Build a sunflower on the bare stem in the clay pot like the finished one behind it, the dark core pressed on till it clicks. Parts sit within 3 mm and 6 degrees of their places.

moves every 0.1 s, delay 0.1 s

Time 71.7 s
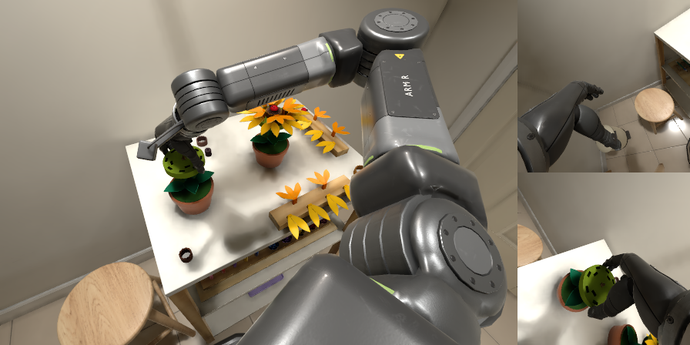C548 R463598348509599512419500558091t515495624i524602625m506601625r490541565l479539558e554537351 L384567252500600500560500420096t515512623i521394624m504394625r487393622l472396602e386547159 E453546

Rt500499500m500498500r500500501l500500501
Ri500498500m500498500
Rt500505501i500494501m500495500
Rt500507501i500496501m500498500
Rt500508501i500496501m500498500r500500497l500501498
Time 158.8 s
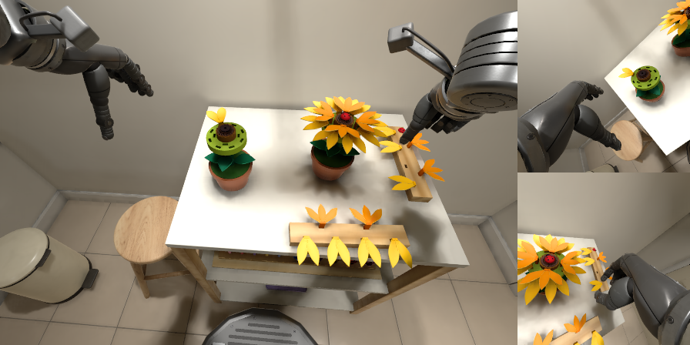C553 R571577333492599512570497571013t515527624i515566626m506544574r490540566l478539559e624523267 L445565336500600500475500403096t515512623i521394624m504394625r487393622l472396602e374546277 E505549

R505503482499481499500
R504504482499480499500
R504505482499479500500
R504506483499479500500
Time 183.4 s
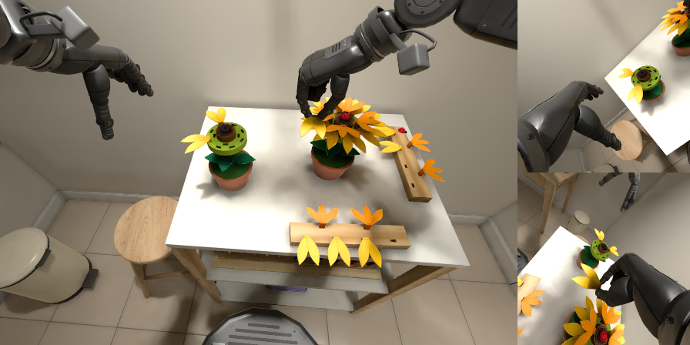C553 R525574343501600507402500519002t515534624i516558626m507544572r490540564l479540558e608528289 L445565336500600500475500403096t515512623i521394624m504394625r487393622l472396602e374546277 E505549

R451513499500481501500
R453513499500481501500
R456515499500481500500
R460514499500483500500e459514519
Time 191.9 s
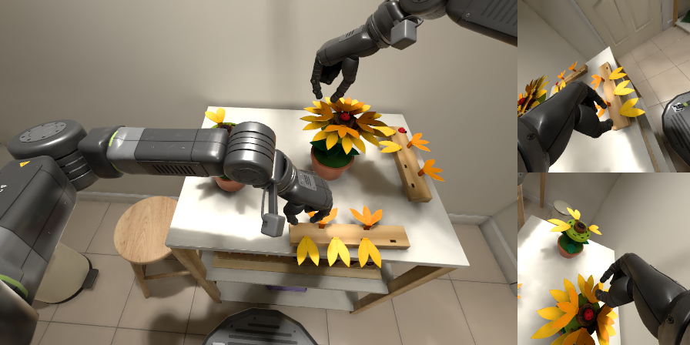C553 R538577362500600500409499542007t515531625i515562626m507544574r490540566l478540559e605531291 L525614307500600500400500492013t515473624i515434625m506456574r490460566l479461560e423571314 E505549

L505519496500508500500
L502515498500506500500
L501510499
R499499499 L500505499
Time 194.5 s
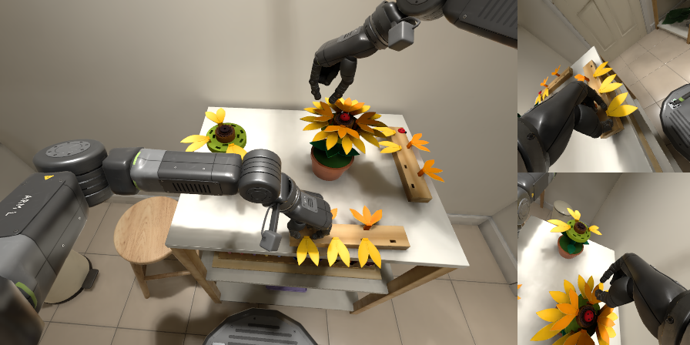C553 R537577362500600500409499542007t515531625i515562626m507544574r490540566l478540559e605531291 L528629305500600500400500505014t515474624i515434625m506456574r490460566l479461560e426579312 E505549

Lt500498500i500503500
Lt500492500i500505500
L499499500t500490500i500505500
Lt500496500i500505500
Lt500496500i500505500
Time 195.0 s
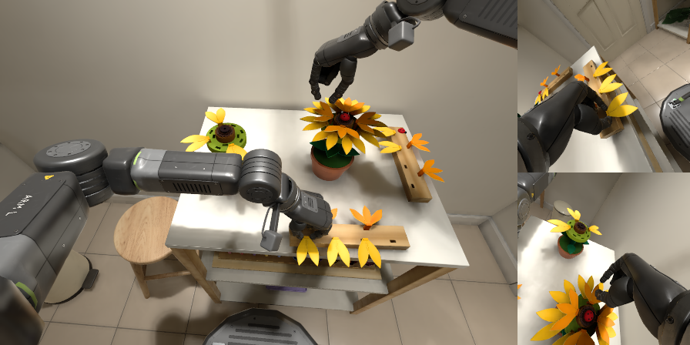C553 R537577362500600500409499542007t515531625i515562626m507544574r490540566l478540559e605531291 L528629306500600500400500505004t515466624i515438626m506456574r490460566l479461560e426579312 E505549

Lt500499500i500502500l500500499
Lm500500499r500500499
L500500499t500498499i500502499m500500498r500500498
Li500503499l501500499
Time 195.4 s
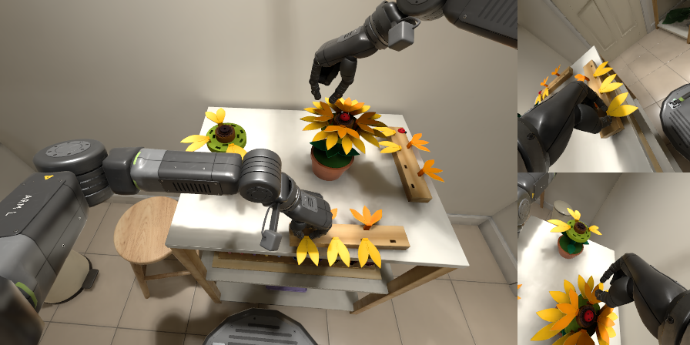C553 R537577362500600500409499542007t515531625i515562626m507544574r490540566l478540559e605531291 L528629306500600500400500505002t515465624i516440626m506456574r490460565l478461559e426579312 E505549

hold
L499499499
hold
hold
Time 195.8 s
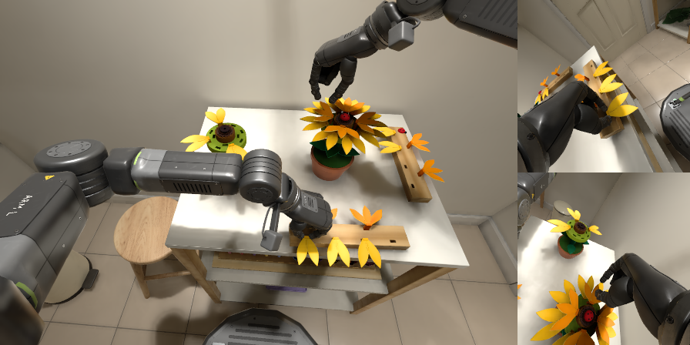C553 R537577362500600500409499542007t515531625i515562626m507544574r490540566l478540559e605531291 L528629306500600500400500505002t515466624i516441625m506456572r490460564l479461558e426579312 E505549

L499498500495500500500
L500497501491500500500
L500494502493500500500
L499491500
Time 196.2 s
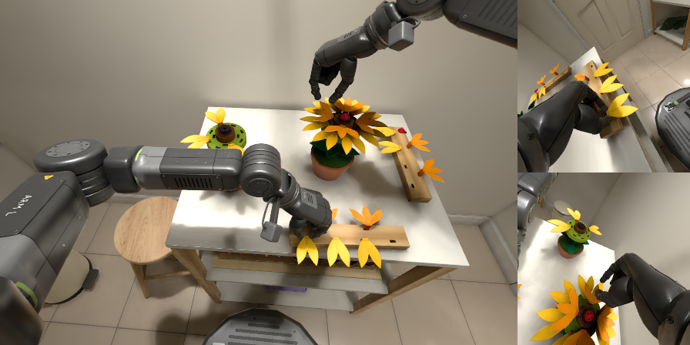C553 R537577362500600500409499542007t515531625i515562626m507544574r490540566l478540559e605531291 L528628306500600492400500505002t515466624i516441625m506456572r490460564l479461558e426579312 E505549

L499486499
L499482499500499500500
L498478502500493500500
L496475504499486500500
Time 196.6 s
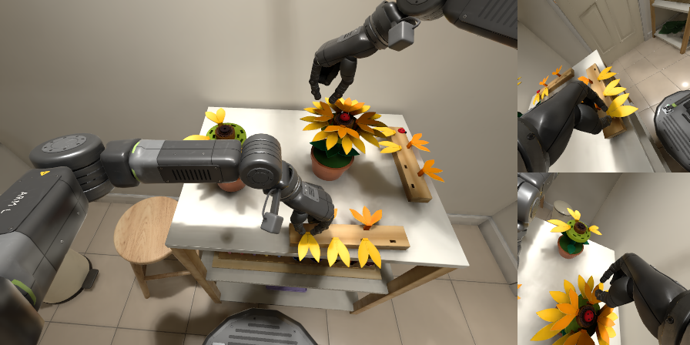C553 R537577362500600500409499542007t515531625i515562626m507544574r490540566l478540559e605531291 L528623306500600491400500503002t515466624i516442625m506456572r490460564l479461558e426577313 E505549

L493473507499482500500e491485503
L491473509499480500500
L489474511500480500500
L489475513500480500500
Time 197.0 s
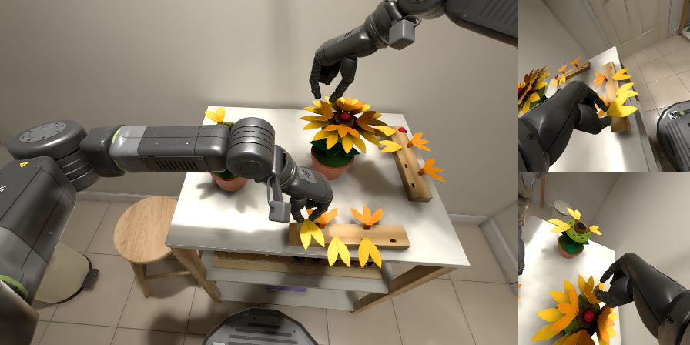C553 R537577362500600500409499542007t515531625i515562626m507544574r490540566l478540559e605531291 L525612309502600490402500478002t515466624i516442625m506456572r490460564l479461558e423571313 E505549

L488477514500481500500
L487478514499481499500
L487478515499481499500
L486479516500480500500
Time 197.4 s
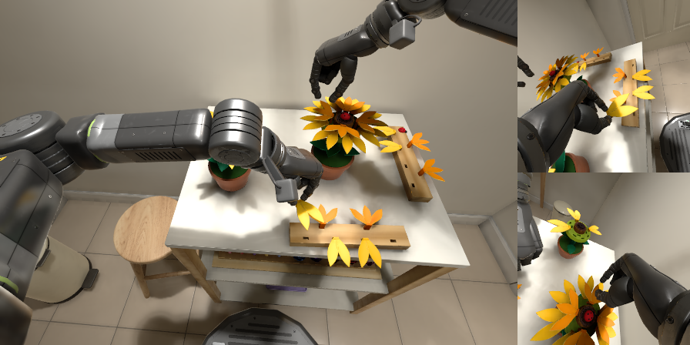C553 R537577362500600500409499542007t515531625i515562626m507544574r490540566l478540559e605530291 L521603315506599491412501453002t515465624i516442625m506456572r490460564l479461558e419567313 E505549

L486480517500480500500
L486480516500481500500
L486481517500481500500
L485481517500481500500
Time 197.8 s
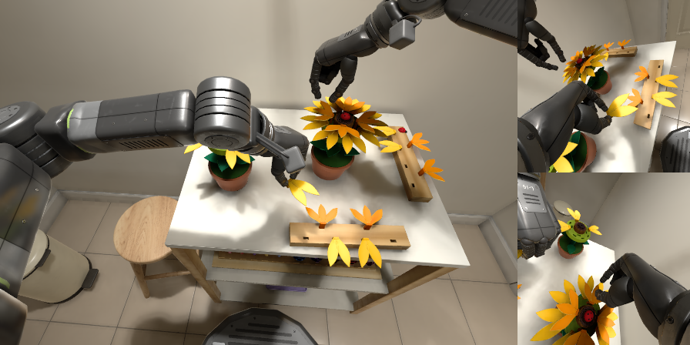C553 R537577362500600500409499542007t515531625i515562626m507544574r490540566l478540559e605531291 L515595322509599492428501430002t515465624i516442625m506456572r490460564l479461558e416563313 E505549

L485483518500481499500
L485483518500481499500e495487499
L484484518500480500500
L484484519500480500500
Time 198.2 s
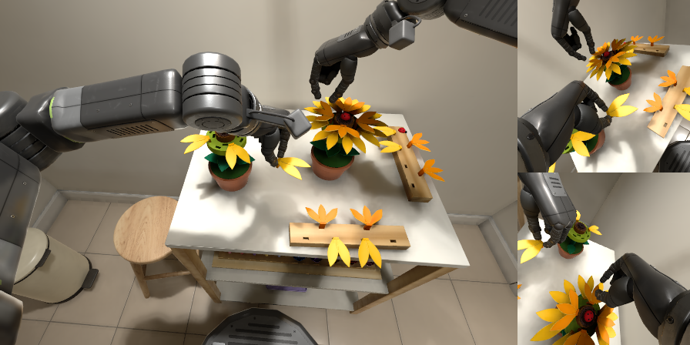C553 R537577362500600500409500542007t515531625i515562626m507544574r490540566l478540559e605531291 L510588330512599495450501413002t515465624i516442625m506456572r490460564l479461558e414559313 E505549

L484486519500481500500
L484486520500481500500
L483487520500481500500t501497500i500501500
L483488520500480499500
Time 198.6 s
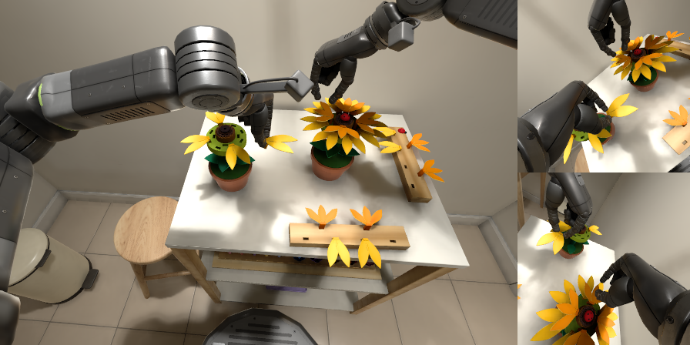C553 R537577362500600500409500542007t515531625i515562626m507544574r490540566l478540559e605531291 L503583339513599498476501403002t515465624i516442625m506456572r490460564l479461558e413555313 E505549

L483491520501480499500
L483493520501481500500
L482497521500481500500
L483501521500481500500e501497501
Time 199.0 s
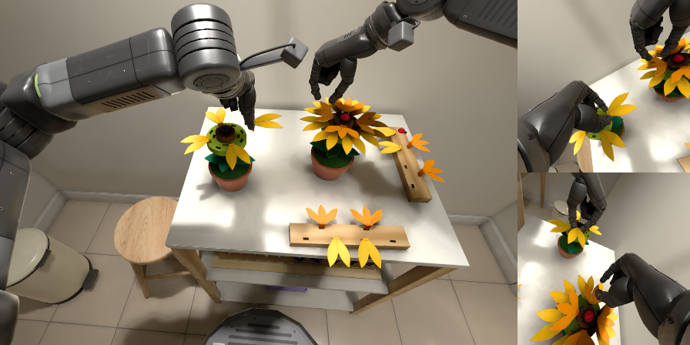C553 R537577362500600500409500542007t515531625i515562626m507544574r490540566l478540559e605531291 L496580348514599502503501400001t515465624i516441626m506456572r490460564l479461558e414553313 E505549

L485508518500481500500e504500502
L488513514501483500500e505504502
L493515508501486500500
L496514504501489500500
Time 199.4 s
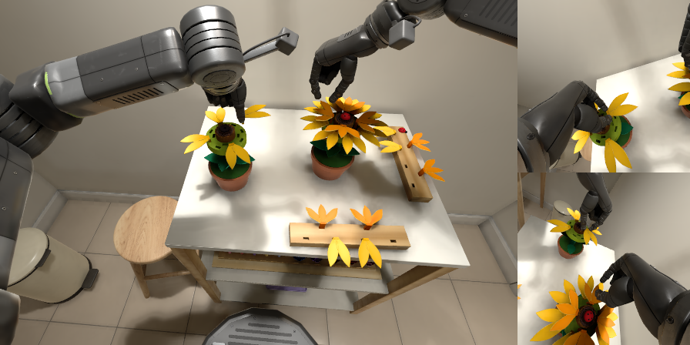C553 R537577362500600500409500542007t515531625i515562626m507544574r490540566l478540559e605531291 L491584355514599505528501404001t515464624i516441626m506456572r490460564l479461558e414552313 E505549

L498512500500491500500
L499509499500493500500
hold
L500501499
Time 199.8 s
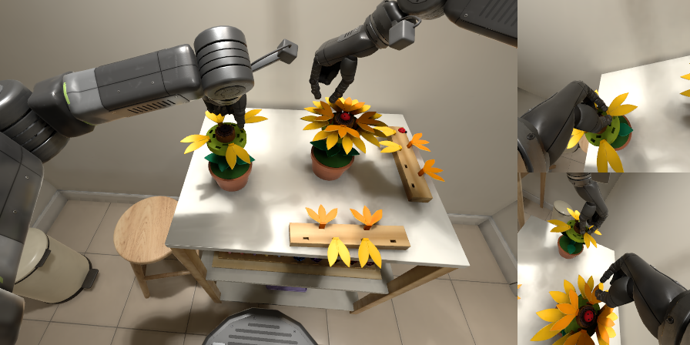C553 R537577362500600500409499542007t515531625i515562626m507544574r490540566l478540559e605531291 L490588356513599507539501408001t515464624i516441626m506456572r490460564l479461558e417555314 E505549

hold
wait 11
L500500498501501499500
L500502497
L500503498501501499500
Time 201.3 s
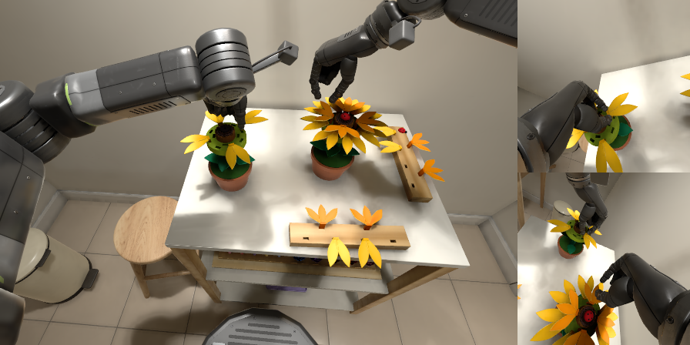C553 R537577362500600500409499542007t515531625i515562626m507544574r490540566l478540559e605531291 L490589356513599507538502408001t515464624i516441626m506456572r490460564l479461558e417556314 E505549

L500503499
L500502499t499499499
L499502499
L499503498
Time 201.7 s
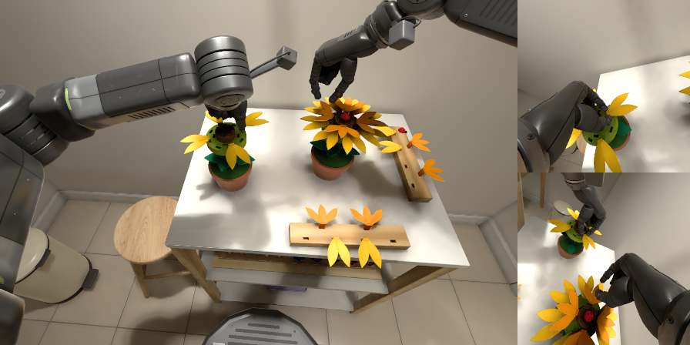C553 R537577362500600500409500542007t515531625i515562626m507544574r490540566l478540559e605531291 L490590355514599508538502407001t515465624i516441626m506456572r490460564l479461558e416557314 E505549

L500504498
L500503499t501498500
L500501499
Lt500499500i500501500
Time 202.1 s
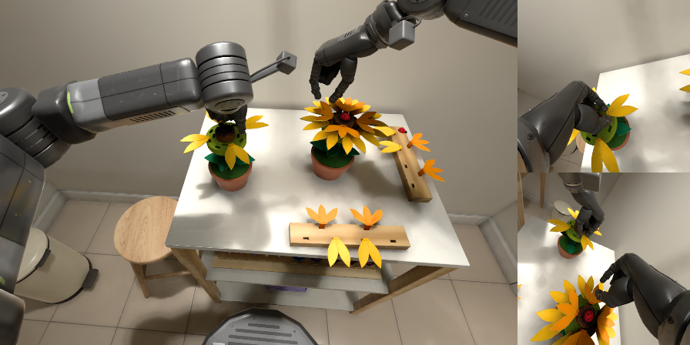C553 R537577362500600500409500542007t515531625i515562626m507544574r490540566l478540559e605531291 L490592355514599508538502407001t515465624i516441626m506456572r490460564l479461558e416558314 E505549

Lt500501500i500499500
Lt500502500i500499500
Lt500503500i500498500
Li500497500
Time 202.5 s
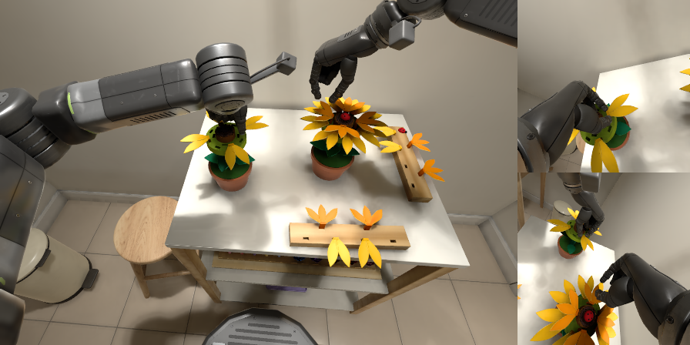C553 R537577362500600500409500542007t515531625i515562626m507544574r490540566l478540559e605531291 L490592355514599508538502407003t515466624i516440626m506456572r490460564l479461558e416558314 E505549

Lm500500501r500500501
Ll500500501
Lm500500501
Lt500501500m500500501r500500501
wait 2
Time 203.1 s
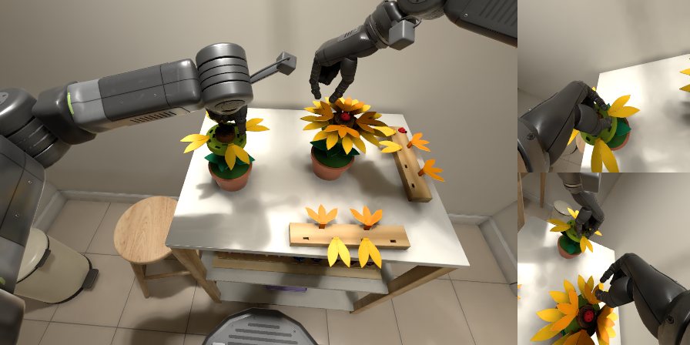C553 R537577362500600500409500542007t515531625i515562626m507544574r490540566l478540559e605531291 L490592355514599508538502407007t515469624i516438626m506456574r490460566l479461559e416558314 E505549

L500496499
L500493499
L500489499
L500487498500501500500t500502500i499498499
L504482495500507501500t500504500i499496499
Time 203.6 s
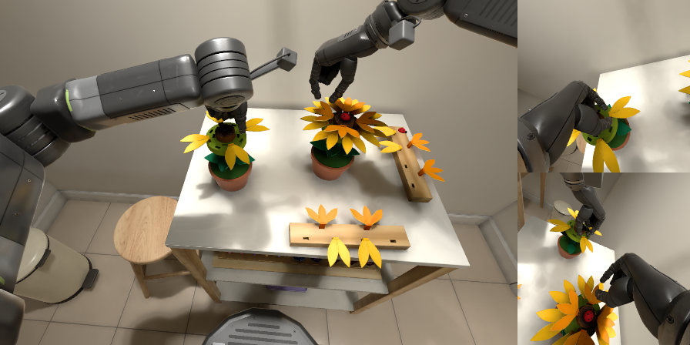C553 R537577362500600500409500542007t515531625i515562626m507544574r490540566l478540559e605531291 L490590355514599508538502407007t515469624i516438626m506456574r490460566l479461559e416557314 E505549

L509479491500514501500
L515483485500519501500e499489500
L520492480499521501500e500493500
L523499478499521502500
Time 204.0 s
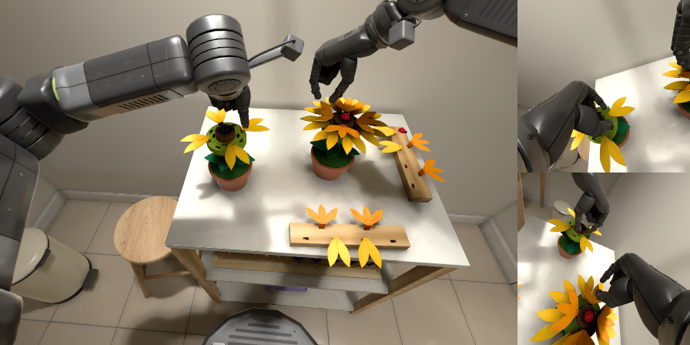C553 R537577362500600500409500542007t515531625i515562626m507544574r490540566l478540559e605531291 L494583352514599506522502402013t514473624i515434625m506456574r490460566l479461559e416553314 E505549

L523503478500520502500
L523507478500520502500
L523509478500520501500
L522510479500520501500
